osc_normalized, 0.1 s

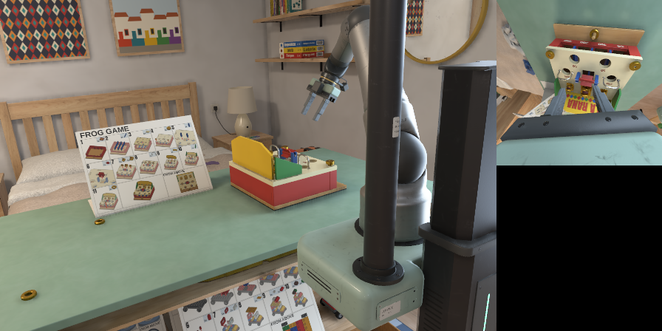R 616 -189 256, 17 48 -86, -96 -13 -26, 52. Base. Camera -521 612 502, 86 -41 -29, -45 -89 -7

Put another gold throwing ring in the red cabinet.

[0.014, 0.176, 0.003, -0.031, -0.066, 0.087, 0.06, 0.000, 0.000, 0.000]
